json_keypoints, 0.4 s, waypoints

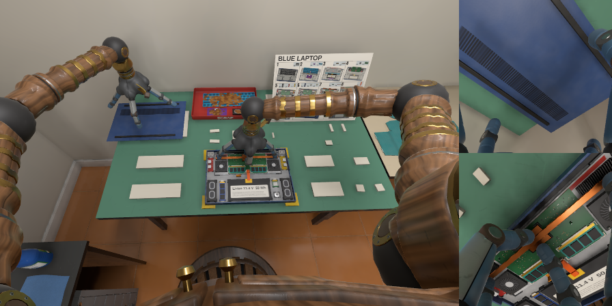R 553 -168 33, 0 0 -100, -99 15 0, 12, tips 0 -16 177, 119 0 175, 0 16 177, -119 0 175. L 857 255 91, 0 0 -100, -99 15 0, 186, tips 0 103 179, 144 0 159, 0 -103 179, -144 0 159. Base. Head -10 58. Camera 106 -12 816, 52 -9 -85, -17 -98 0
{"right": {"points": [552.8, -168.5, 153.3, 568.5, -170.5, 33.3, 536.9, -165.9, 33.3], "thumb": [0.0, -15.9, 177.1], "index": [119.2, 0.1, 175.4], "middle": [-0.1, 15.7, 177.2], "ring": [-118.7, 0.1, 175.4]}, "left": {"points": [856.8, 255.1, 210.7, 755.1, 270.2, 90.7, 958.6, 240.2, 90.7], "thumb": [0.0, 102.6, 179.0], "index": [144.1, 0.0, 159.4], "middle": [-0.3, -102.7, 179.0], "ring": [-144.2, 0.0, 159.3]}, "base": [0.0, 0.0, 0.000], "head": [-0.175, 1.013]}

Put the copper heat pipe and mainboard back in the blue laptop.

{"right": {"points": [552.8, -168.6, 153.6, 578.2, -172.0, 33.6, 527.3, -164.4, 33.6], "thumb": [0.0, -26.7, 178.4], "index": [144.0, 0.1, 159.3], "middle": [0.0, 26.8, 178.4], "ring": [-137.9, 0.1, 164.4]}, "left": {"points": [856.8, 253.9, 211.1, 754.9, 270.2, 91.3, 958.4, 239.1, 90.9], "thumb": [0.0, 102.5, 179.0], "index": [146.6, 0.0, 156.9], "middle": [-0.3, -102.8, 179.0], "ring": [-146.1, 0.0, 157.8]}, "base": [-0.1, 0.6, 0.000]}
